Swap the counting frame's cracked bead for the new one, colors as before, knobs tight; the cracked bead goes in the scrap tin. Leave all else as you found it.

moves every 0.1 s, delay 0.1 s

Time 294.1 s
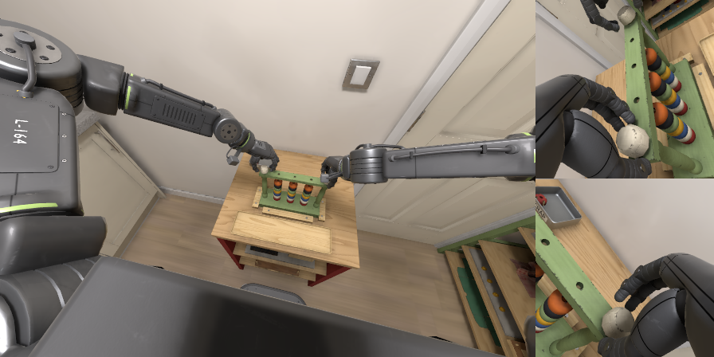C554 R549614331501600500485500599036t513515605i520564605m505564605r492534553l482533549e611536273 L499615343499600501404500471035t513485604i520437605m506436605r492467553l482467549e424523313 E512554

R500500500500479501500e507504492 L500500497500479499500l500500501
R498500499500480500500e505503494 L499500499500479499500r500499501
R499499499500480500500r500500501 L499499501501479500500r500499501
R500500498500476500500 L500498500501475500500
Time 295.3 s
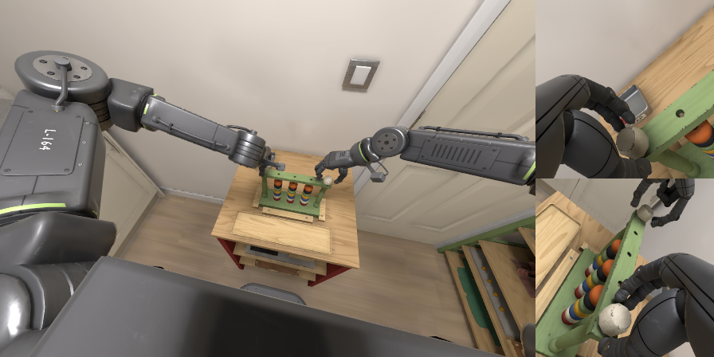C554 R550614332501600499402501520037t513515605i520564605m506564605r492534555l482533550e612548274 L499615342501600499495499400035t513485604i520437605m506436605r492466556l482467550e432536319 E512554

R498499498500436501500 L499499499500436502500e579462501
R498499498500438501500e458500537 L498498499501438502500e575466494
R497500498500442500500e450477538 L498497499501442501500e564475490
R498499498500451500500e443457535 L499497499501451501500e549485490
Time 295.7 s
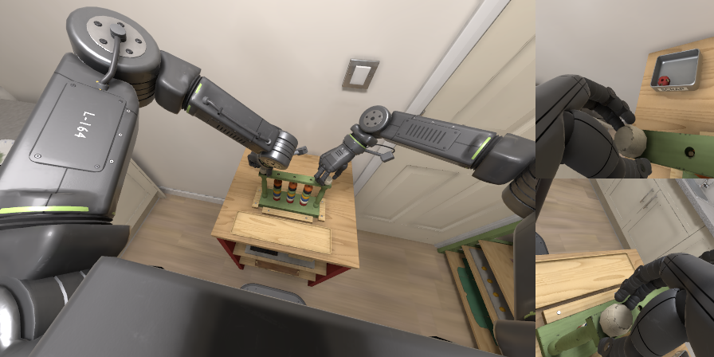C554 R549615331499600500416499446037t513515605i520564605m506564605r492534555l482533550e599549286 L499615342500600500564500424035t513485604i520437605m506436605r492466556l482467550e456524318 E512554

R500497500501469499500e456460523 L499498499500469500500
hold
L499499499500496500500
hold
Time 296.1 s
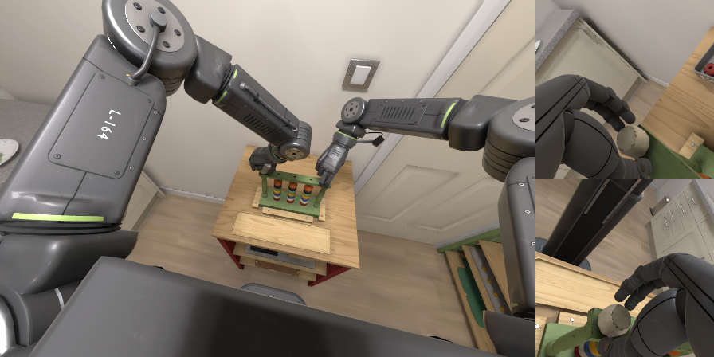C554 R549614331499600500440499420037t513515605i520564605m506564605r492534555l482533550e589538291 L499614342500600500587500451035t513485604i520437605m506436605r492466556l482467550e464522317 E512554

R501500498500500499500
Rt500504500i500497500m500496500 Lt500496500i499503500m500503500
Rt500505500i500496500m500495500 Lt500495500i499505500m500504500
Rt500505500i500495500m500495500 Lm500504500
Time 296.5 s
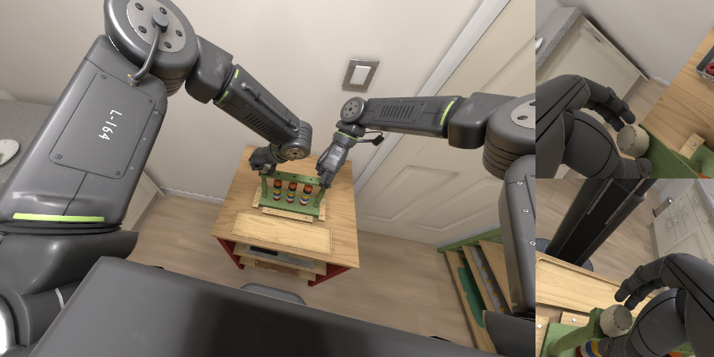C554 R549614331500600500440500420033t513516605i520562605m506562605r492534555l482533550e588538291 L499614342500600500587500451032t513483604i520438605m506438605r492466556l482467550e464522317 E512554

R499499499t500505500i500496500m500495500 Lt499496500i500504500m500504500
Rt500504500i500496500m500495500 Lt499496500i500504500m500504500
Rt500504500i500496500 Lm500504500
Rt500504499i499499500m500498499 Li500501500m500501500
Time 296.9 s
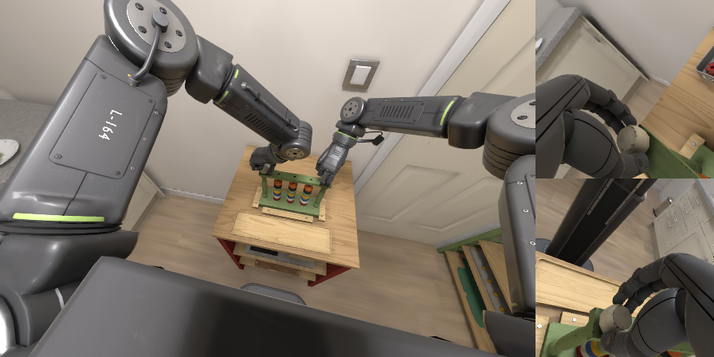C554 R549614331500600500440500420023t513521605i520557605m506557606r492534555l482533550e589538291 L499614342500600500587500451024t512479605i520443606m506443605r492466556l482467550e464522317 E512554

Rt500510497i499497499m499496498r500500498l500500498 Lt501492498i500504499m499503499r500500498l500500498
Rt501515496i499495499m499494497l501500498 Lt502486496i499507498m499505498l501500498
Rt501514496i499494498r500500498 Lr500500497
R499499498500507500500t501514496i499493498m500492497r500500498l501500498 L499499499500506500500t501486496i499509498m500507498l501499498
R499500498500526500500t501514496r500500498e525512487 L499499500500526500500r500500498e493491498
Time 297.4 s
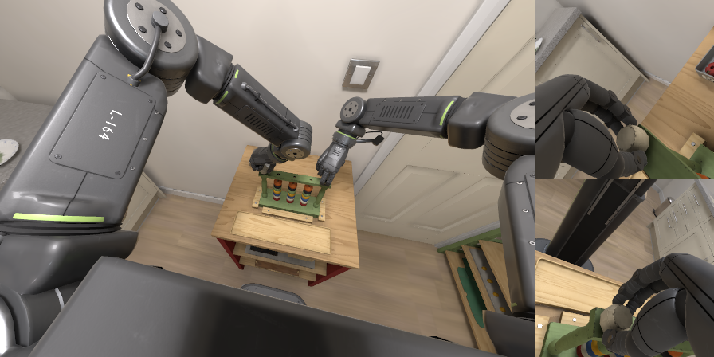C554 R549614331500600500438500421021t513522604i520557605m505556605r492534553l483533547e589538291 L499614342500600500586500450021t513477604i520443605m505443605r492466553l483467548e464522317 E512554

R499499498500546500500r500500498l500500498e544518475 L499499499500546500500r500500498l500500498e480488498
R500499499500560500500m500493498r500500498l500500498e553522465 L500499499500559500500i499508498r500500498l500500498e465491500
R500499499500564500500 L500500498500564500500e447503504
R499499500501565501500r500500498l500500498e539498464 L500500498499565499500t502485496r500500498l500500498e430518505
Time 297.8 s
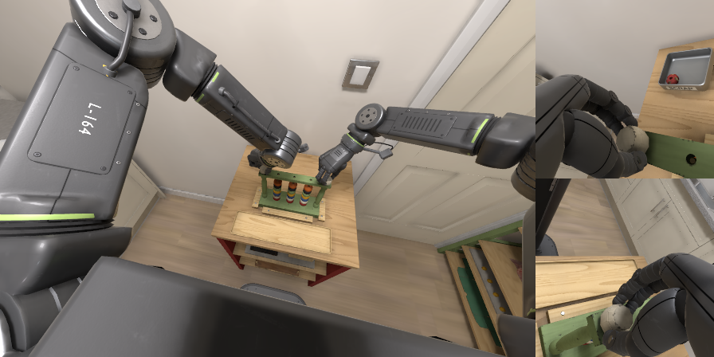C554 R549614331501600500404501473021t512522604i520556605m505556605r492534550l482533545e605543281 L499615342499600500540500408021t512477604i520444605m505444605r492466551l482467545e453519317 E512554

R499499500501564501500 L500500498500564499500e419534503
R499499500501562501500e515474478 L500499499500561499500e420541497
R498499500501558501500t501515496r500501498l500501499 L500499499501557499500r500499498l500499499e428540491
R498499499501546502500 L499499500501545499500e450533490
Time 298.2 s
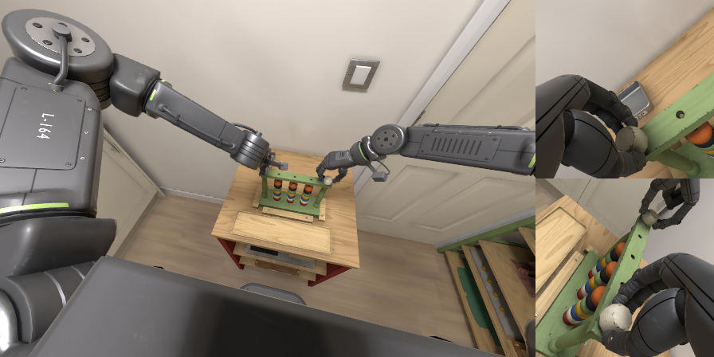C554 R550614332502600500412502547021t513521604i520556605m505555605r492534549l482533544e611533273 L499614342499600499466499406021t512477604i520444605m505443605r492466549l482466544e426531317 E512554

R500498498500533502500e474453508 L499499500502533499500e467522491
R501499498500523501500 L500499500501524499500t503488497i499506498m500506498r500499499l500499499e481514494
R500499499500520500500e504504498 L501499500501521500500t502490498i499505499m500504499
R499499499500520500500 L501499499500520500500e492502496
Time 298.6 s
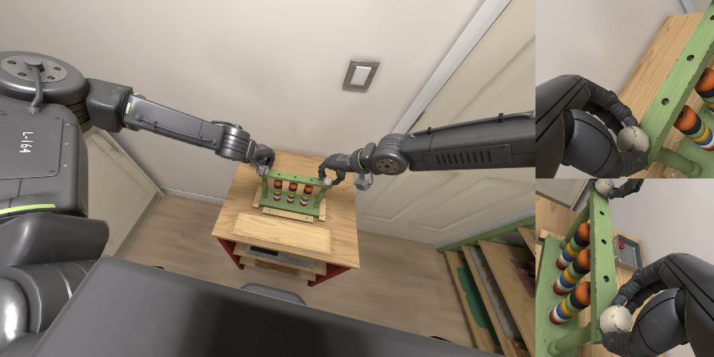C554 R550615331500600499433501574021t511521604i520555605m505555605r492535547l482534543e606522274 L499615342500600500435500424021t513478604i520444605m505444605r492465547l482465543e417537314 E512554

R500499499501520500500t504516496r499501499l500501500e521532492 L501499498500519500500r499499499e494502497
R500499500501523500500e521537492 L500500498499521500500t500486496i499506498m500504498
R500499500500528500500 L500500498499528500500t501485496i499507498m500505498e502488499
R500499500500534500500 L499500499500533500500t501484495m500506497e509485501
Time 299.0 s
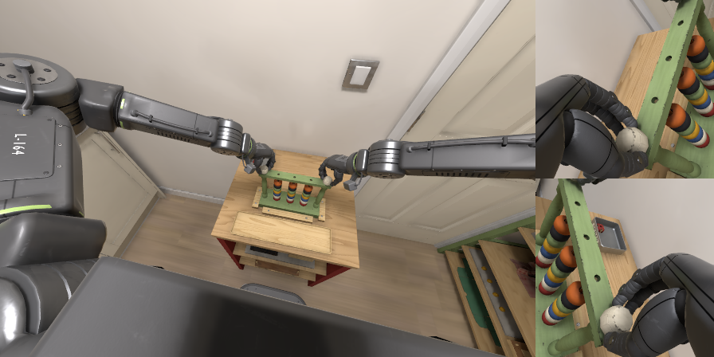C554 R549615331500600499456500590021t511521604i520555605m505555605r491536547l482535543e612533271 L499615342500600499416499445021t513478604i520445605m505444605r491464547l482465543e415536313 E512554

R500499500501538500500 L500499500501536500500t501485496e503503502
R499499500501543500500 L500499501501541500500e493532502
R499499500501547500500 L500500500500547500500
R499499500500553500500e471502530 L499500499499553499500
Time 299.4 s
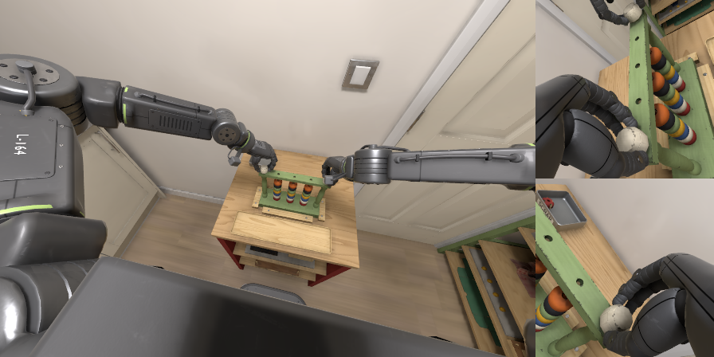C554 R549614331499600500505500600021t511522604i520556605m505556605r491536547l482535543e610539276 L499615343498600500401498490021t514478605i520445605m505444604r491464547l482465543e414542314 E512554

R499499499500558499500t505515496e455484537 L500500498499559499500
R499500499499562499500e438468540 L500500498499563499500
R499499499499564498500e429461536 L500499498499565499500t498485495e545515518
R499499500500563498500e426464529 L500499498499564499500e552503518
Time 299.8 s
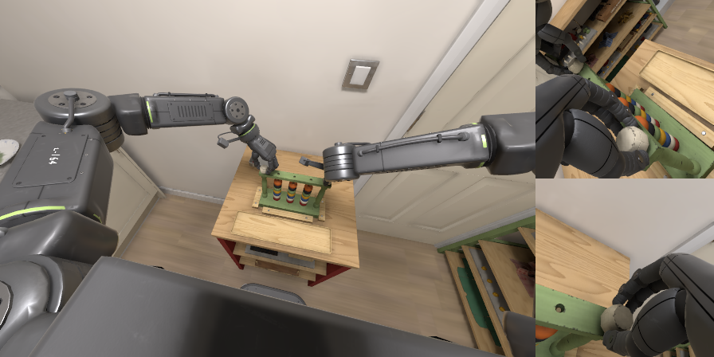C554 R550614331499600499570501572021t512522604i520556605m505556605r491536547l482535543e592531288 L499615343500600500420499559021t514478604i520445605m505444604r491464547l482465543e423551318 E512554

R500499500500560498500e431471521 L501500497499560500500e559485516
R500498499500554499500e440478514 L502500497499555500500e569460511
R499498499500538499500e459487508 L501498498500538501500e557459505
Lt498484496m501504499
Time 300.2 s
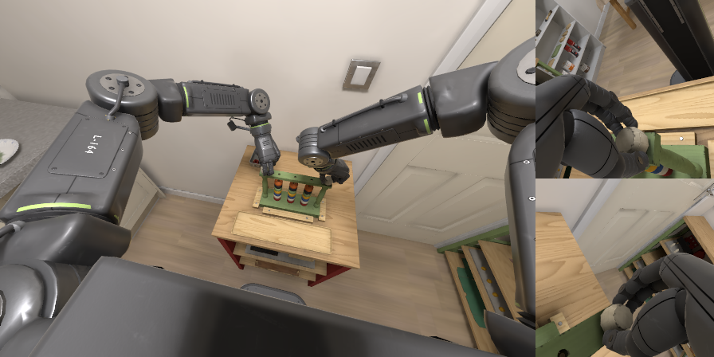C554 R550615331500600500599500515021t512523604i520557605m505557606r491536547l482535543e573522293 L499615342501600499472501596021t514479604i520445605m505445604r491464547l482465543e444542322 E512554

hold
hold
hold
R500499499500499500500t502511497m499493497 L500499498500499501500t498488497i499505499m500504499
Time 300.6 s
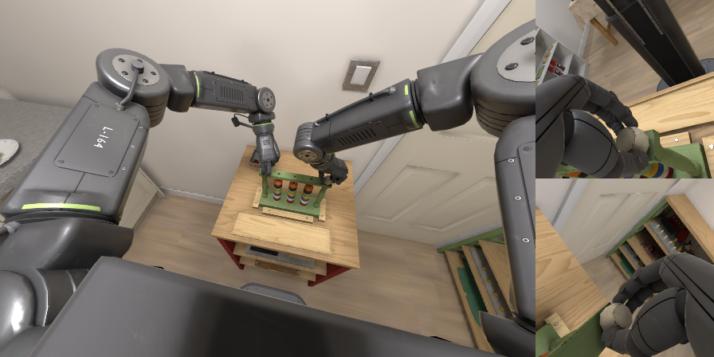C554 R550614331500600500600500509021t513523604i520557605m505557606r491536547l482535543e570521293 L499614342501600500477500597021t514478604i520445605m506444605r491464547l482465543e446539322 E512554

R501499499500494500500t501504499i500497499m500497499 L501500498500494501500t499495499i500502500m500502500
R501499499500475500500t500499500i500501500m500501500 L501500497500475501500t500501500i500499500m500499500e477509499
R501500499499455500500t500499500e520492491 L501500497500456501500t500501500e453517495
R500500498499442500500t500499500i500503500m500502500e539499487 L499500498500442500500t500501500i500498500m500498500e440518490
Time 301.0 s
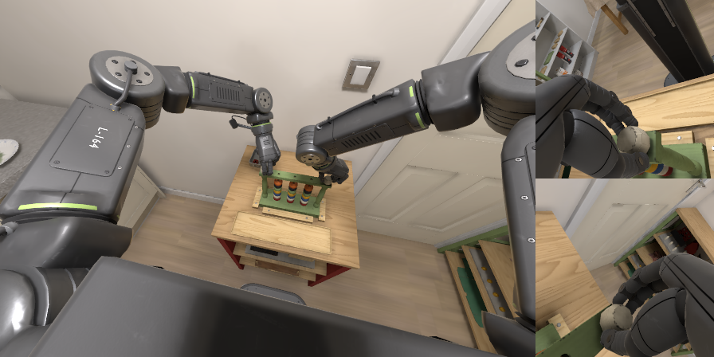C554 R550614331500600500594500535025t514520605i520558605m505557606r491536547l482535543e573519292 L499615342500600500453500588025t513480605i520443606m506443605r491464547l482465543e439541321 E512554

R500500498499438500500t500499500i500503500m500503500e552506483 L499499499500437500500t500502500i500498500m500497500e441511485
R500499497500436500500t499496500i500506500m500506500r500500501l500500501e564518477 L500498498500436499500t500505500i500494500m500494500r500500501l500500501
R501500497500436501500t499495500i500504501r500500503l501498502e572531470 L501498498500436499500i499493500m500494500r500501503l500501503
R501500498501439501500r500499503l500499502e572540465 L501498498500439499500i500495500m500496500r501503504e476475486
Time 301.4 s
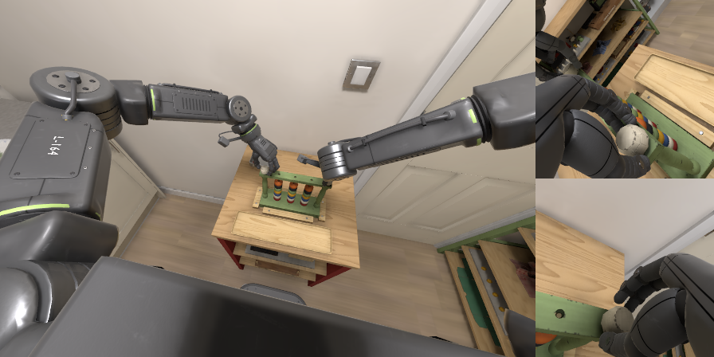C554 R549614331500600499543501590033t514517605i520563605m505563606r491536548l482535544e594524284 L499615342499600500405499530034t513484605i520438606m506438605r491465548l481465544e421541316 E512554

R503499499501443501500r500498505l501499504e562541463 L502499498500443499500i500499500r500501505l501502504
R503499499502453500500r500499503l500500503e546534468 L502498498501453499500l500501502e522444494
R502499499502465500500r500500503e530524476 L500497498500465499500r500500502e528451496
R502500500501474500500r500500502l500500501 L499498497499475499500t499500500r500500502l500500501e514478498
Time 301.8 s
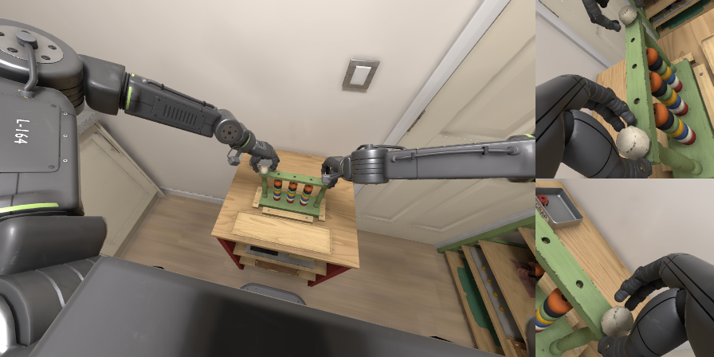C554 R549614331500600500484500599036t513515605i520564606m505564606r491534552l482534547e611535274 L499615343499600501404499471037t513486605i520436606m506436605r491466552l481467547e424524314 E512554

R500500500500478500500l500500501e510506490 L499499497499479499500
R499500500500480500500r500500502l500500501 L499500498500480499500r500500502l501500501
R499500499500480500500l500500501e505503494 L499499500501479499500r500500502l501500501
R500499499500478501500r500500501 L500499500501477499500l500500501
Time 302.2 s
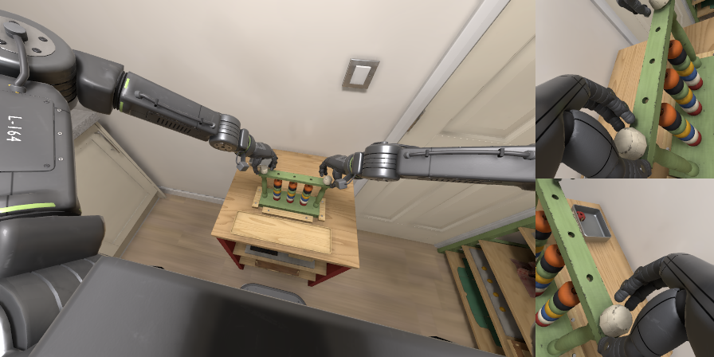C554 R550614331501600500459500591036t513515605i520564606m505564606r491534555l481534549e614536270 L499614342500600499415499448037t512486605i520437606m506436605r492466555l482467548e420528313 E512554

R500500498499473501500l501500501 L500499500501472500500l500500501e494521503
R501499499500468500500e493485504 L501499499501467500500l500500501
R501499500501465500500e500505502 L500499500501464499500
R500499501501460500500l500499501 L500499499500459499500
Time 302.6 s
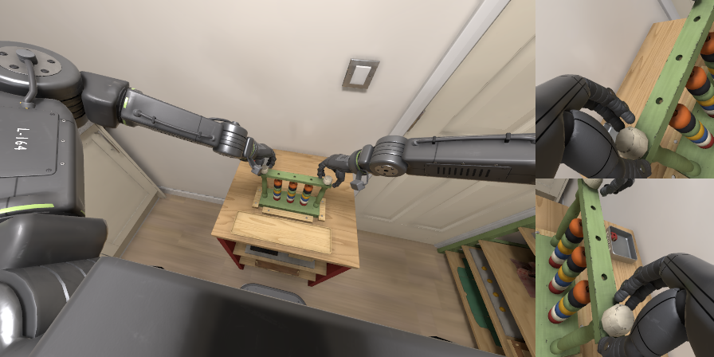C554 R550615331501600500429501571036t513515605i520564606m505564606r491534555l482534549e613534270 L499615342500600500440500420037t512486605i520437606m506436605r492466556l482467549e418535314 E512554

R500499500500455500500 L500499499500455500500
R499499498500450501500 L501500499500451500500e534505514
R499499497500444502500 L501500499500445500500e551489514
R499499498500439502500 L500500499500440500500e567474511
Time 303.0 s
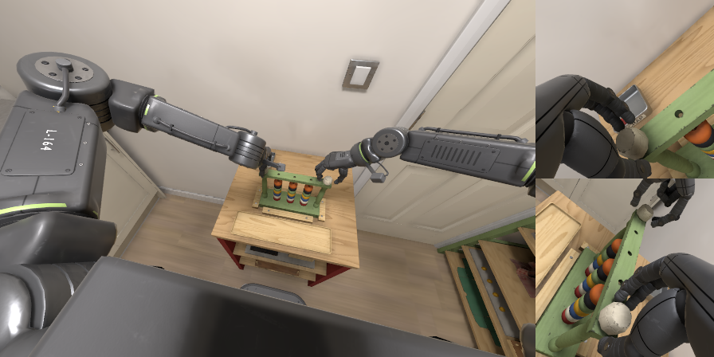C554 R550614332501600500402501520036t513515605i520564606m505564606r491534555l482533550e614547272 L499614342501600499495499400037t512486605i520437606m506436605r492466556l482467549e429537319 E512554

R499498498500436501500 L499499499500437501500e576464505
R498499498500436501500e460505538 L499499499500437502500e578463497
R498500498500440500500e454489539 L499498499500441502500e572469491
R497500498500445500500e443463539 L499497499501445501500e559481490
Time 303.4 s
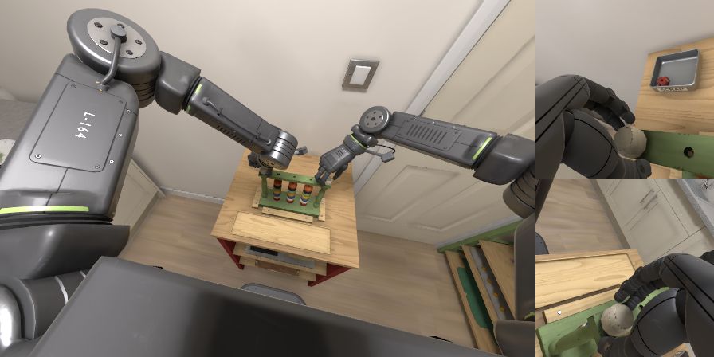C554 R549615331499600500416499446036t513515605i520564606m505564606r491534555l482533550e601550284 L499615342500600499564499423037t512486605i520437606m506436605r492466556l482467549e454525319 E512554

R499498499500460499500e448458530 L499497499501459500500e539490492
L499498499500477500500
R501497500501492498500 L499499499
hold
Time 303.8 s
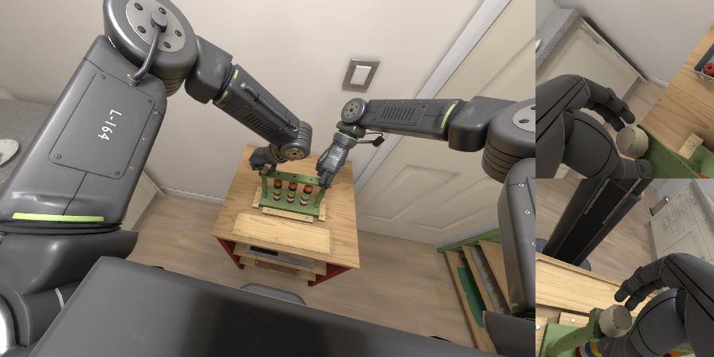C554 R550614331499600499439499420036t513515605i520564606m505564606r491534555l482533550e590539291 L499614342500600500587500451037t512486605i520437606m506436605r492466556l482467549e464522317 E512554

R501499499
R500500499500500500500
hold
Rt499504500i500494500m500495500 Lt500496500i500505500m500504500
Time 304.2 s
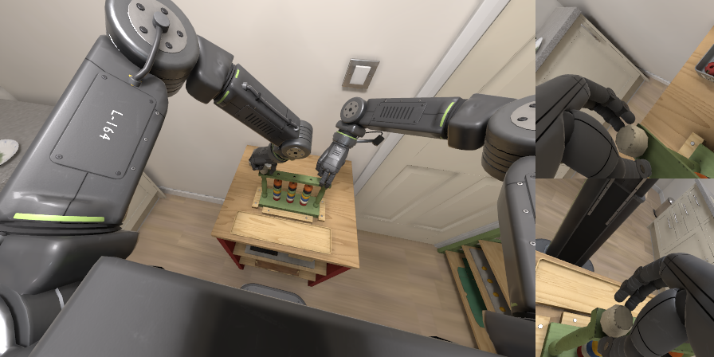C554 R549614331500600500440500420036t513515605i520564606m505564606r491534555l482533550e589539291 L499614342500600500587500451037t512486605i520437606m506436605r492466556l482467549e464522317 E512554

Rt499505500i500493500m500494500 Lt500495500i500506500m500505500
Rt500505500i500493500m500494500 Lt500495500i500506500
R500499499t500505500i500495500m500495500 Lt500495500i500505500m500505500
Rt500505500 Lt500495500i500502500m500505500
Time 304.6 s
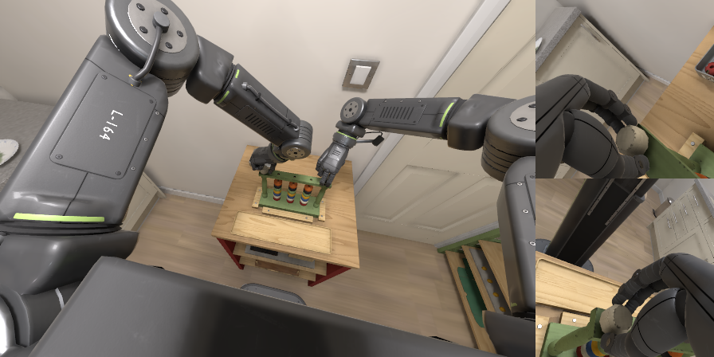C554 R549614331500600500440500420024t513520605i520557606m505557606r491534555l482533550e589539291 L499614342500600500587500451026t512480605i520442606m506441605r492466556l482467549e464522317 E512554

Rt500504499i500496499m500498499 Lt500499500i500503499m499500500
Rt501509498i499493498m500495498r500500498l501501498 Lt501495499i499505499m500502499r500500499
Rt501514496i498490497m500493497 Lt501489497i499507498m500504498r500500497l501500498
R500499499500507500500r500500498 L500499499500507500500t501487496i499508498m500506498
R500499499500527500500t501515496i499489497m500492497r500500498l501500498e524508487 L500499499500526500500t501492498i499506499m500504499
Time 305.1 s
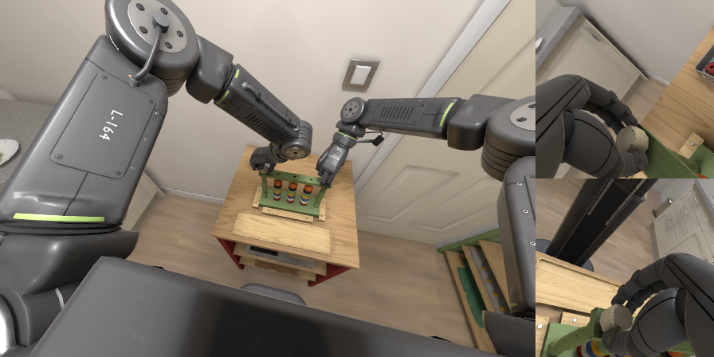C554 R550614331500600500438499421021t513522604i520556606m505556605r491534553l482533548e590539291 L499614342500600500586500450022t513477604i520443606m505442605r492466553l482467548e464522317 E512554

R500499498500547500500i499489497r500500498e542515476 L499499499500546500500t500493498i499506498r500500498l500500498
R500499498500559500500r500500498l500500498e552519465 L499499498500559500500t500492498r500500498e465491500
R500499498501564500500t503515496r500500498l500500498e549513462 L500499497500564500500t500490497i499506498m500505498r500500498l500500498e448503504
R500499500501565500500 L500500497500565499500t500488497r500500498l500499498e430519506
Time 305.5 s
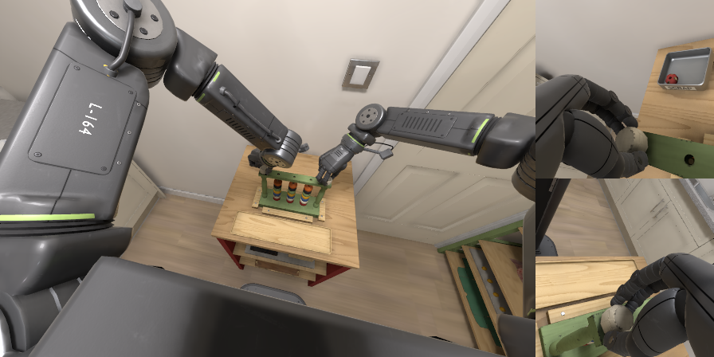C554 R549615331501600500404501473021t511522604i521555606m506556605r491534551l482533546e605544281 L499615342499600499540500408022t513478604i520444605m505443605r492466551l482467546e453519317 E512554

R500499500501564500500i498491497r500500498l500500498 L499500498500564499500t500487497i499507499m500506498r500500498e419535504
R499499500501562501500e514471479 L498500498500561499500r500500498l500499498e418542497
R499499499501558501500t503515496i498490497r500501498l500501498 L498499499501557499500t500489497i499507498r500499498e427541491
R499499499501546502500e476443504 L499499500501546499500e447532489
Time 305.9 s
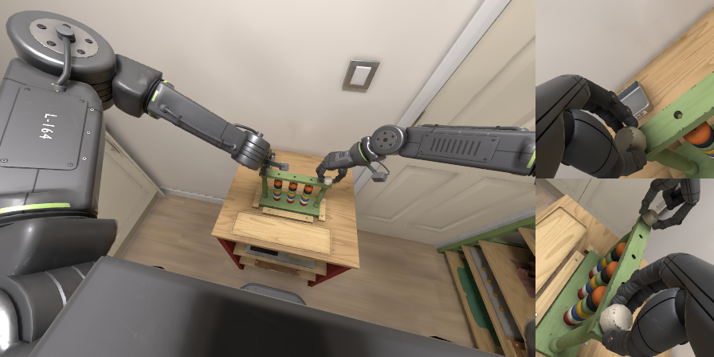C554 R550615332502600500412501548021t513521605i521555605m505555605r492534549l482534544e611534273 L500615342499600499466499406021t513477604i520444606m505442605r492466549l482466544e427531317 E512554

R501498498500532502500e474454508 L499499501501533499500e466522491
R501498498500524501500e485477504 L499499501501524499500e479515493
R500499498499520500500r500501499l500501499 L499498500501520499500t500489497i499505499m500506498r500499499l500499499
R499499498500520500500 L500499499500519500500t500488497e491503496
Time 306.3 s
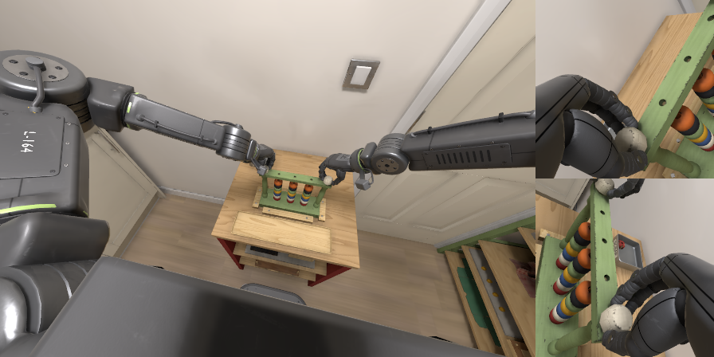C554 R550615331500600499433501574021t512522604i521555606m505555605r492535548l482535543e606522274 L499615342500600500435500424021t513477604i520445605m506443605r492465548l482465543e417537314 E512554

R500499498501520500500 L500499499500519500500e494502497
R500499499501523500500e519536493 L500499499500522500500t499487496i499506498r500499499
R501499500501528500500t504514496i498491498 L499500499499528500500e502489499
R501498500501534500500i498492498m499494498 L499500500499533500500t499489497i499504499m500505498
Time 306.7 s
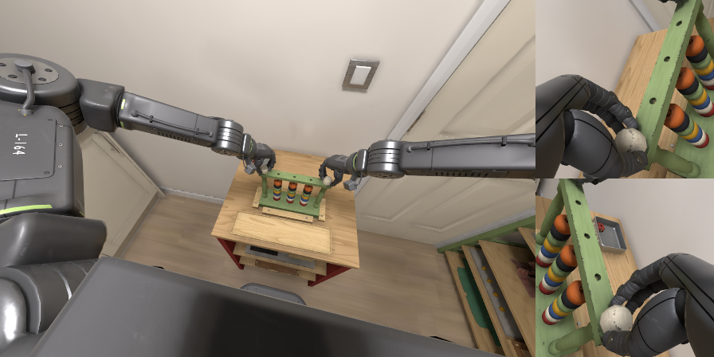C554 R549615331500600499456501590021t512521605i521555606m505555605r492536547l481535543e613534271 L499615342499600500416499445021t513477604i520445605m506443605r492464547l482465543e415536313 E512554

R501498500501538500500 L500499501500536500500t499488497i499505499e503503502
R500499500501542500500t502513497 L500499502501541500500m500506498e494530502
R499499499500547500500t501511497m500495498 L500499500501547500500
R499499499500552500500e471500530 L499499499500553499500t499487496
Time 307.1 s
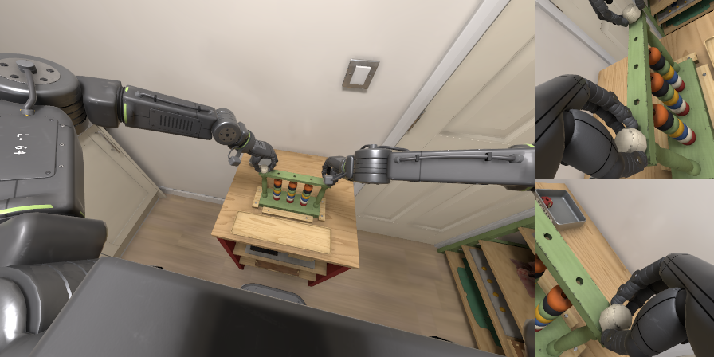C554 R550614332500600500505500600021t513522604i520556606m504555605r492536547l481535543e610539276 L499614343498600500400498490021t513478604i520445605m506443605r492464547l482465542e415541314 E512554

R499499498500558500500e455482537 L500500499499559499500
R499499498500562500500e438467540 L501500499499563499500
R500500498500564499500t503513497i498490497m500493498e429460536 L501499498499565499500e545517518
R500499499500563499500t503514496m500492497e428463528 L501499498499563499500e552506518
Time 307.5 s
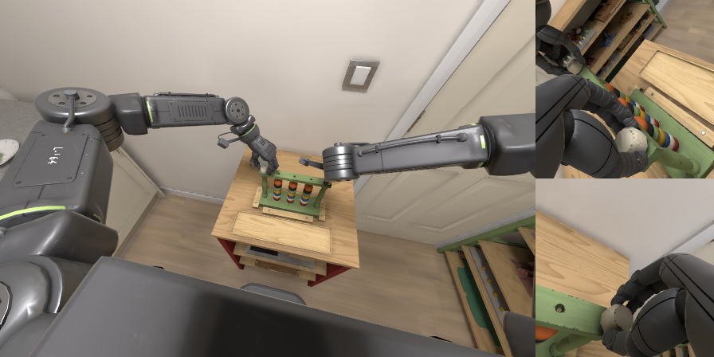C554 R550615331499600500570501571021t512522604i520555606m505556605r492536547l481535543e593531288 L499615343500600501420499560021t514478604i520445605m506443605r492464547l482465542e424551318 E512554

R501499499499559499500i498489497e432470520 L502500497499560500500e559486516
R500498499499553499500t503515496e441478513 L503500497499554501500e569461512
R500498499500537499500e459487508 L502498498500538501500e557459506
R501498499500520500500 L502498500
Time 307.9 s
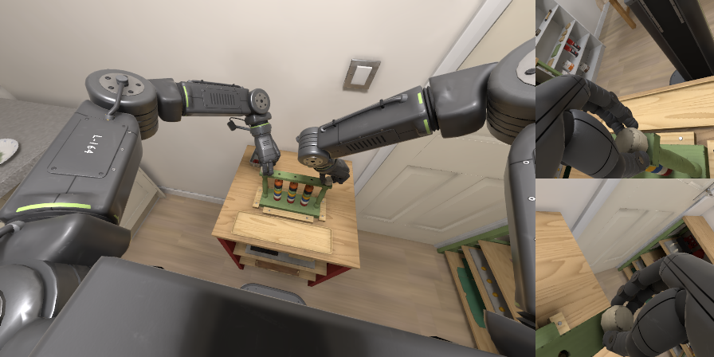C554 R550615331501600500599499515021t512522604i520555606m504556605r492536547l481535543e573522293 L499615342501600500472501596021t515479604i520446605m506444604r492464547l482465542e444542322 E512554

Lt496486496m499503499
L501499498
hold
Rt502511497i499492497m500495498 Lt496489497i500504499
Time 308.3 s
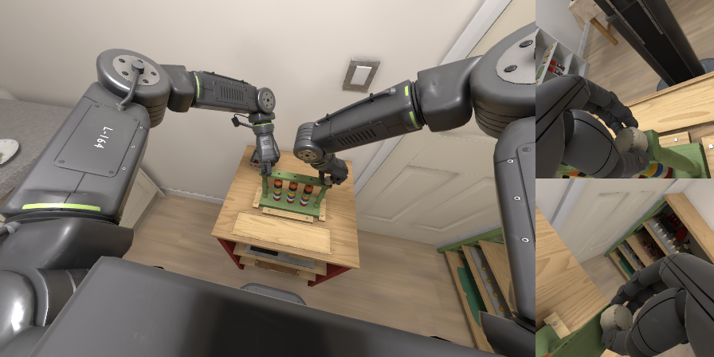C555 R550615331500600500600500508021t513522604i520555606m505556605r492536547l481535543e571522293 L499615342501600500477500597021t514478604i520445605m505443605r492464547l482465542e446539322 E512554

R500499499500498500500t501504499i499497499m500498499 L502499497500499501500t499496499i500502499m500501499
R500499499500494500500t500499500i500501500m500501500 L502499497500495501500t500501500i500499500m501500500
R500499499500477500500t500499500m500501500 L501500497500477501500t500501500m500499500e479508499
R501499499500457501500t500498500i500502500m500502500 L501500497500457501500t500501500i499498500m500498500e455516495
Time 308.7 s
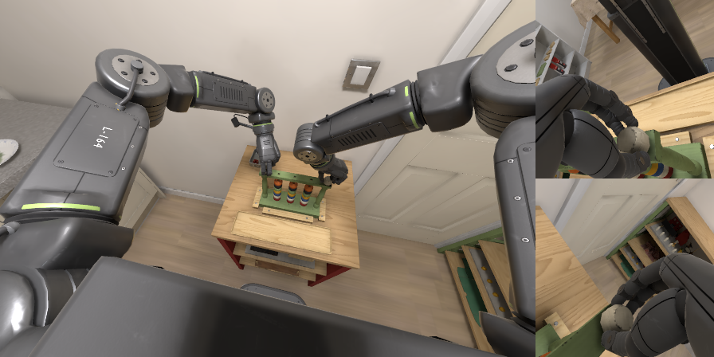C555 R550615331501600500598499518024t513520604i520557606m504557605r492536547l481535543e571521293 L499615342500600500468500595025t515480604i521443605m505443604r492464547l482465542e444540322 E512554

R501499498500443501500t500498500i500502500m500502500e538497487 L499500498500443500500t500502500i499498500m500497500e442519489
R500499498500437500500t500496500i500506500m500505500r500500501l500500501e552505483 L498499498500438500500t500505500i500494500m500495500r500500501l500500501e441512486
R500500498500436501500t499495500i500507500m500505500l500499503e565518478 L499499498500436499500t499505500i500494500r500501503l500501503
R501500498500436501500t500497500m501504500r500498505e572531471 L501498498500436499500t498503500m500497501r500503504l501503504e460487483
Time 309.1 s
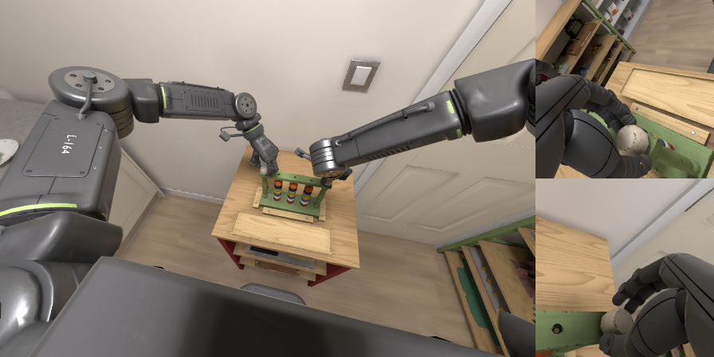C554 R550615331500600499561501579033t513516605i520562606m504562605r492536548l481535544e587521287 L499615342499600500413499550033t514484604i520438605m505438604r492464548l481465544e425543318 E512554

R502500498501439501500t500499500i500502500r500499504l500499503e572539465 L502498498500439499500m500498501r500501504l500501503e474478485
R502500498501442501500e564541462 L503499498500443499500l501502503
R502499498502451500500i500499499r500500502l501498503e548535467 L502498498501452498500r500500502e522442494
R502499499502463500500e531525475 L500497498500464498500l501501502e529447496
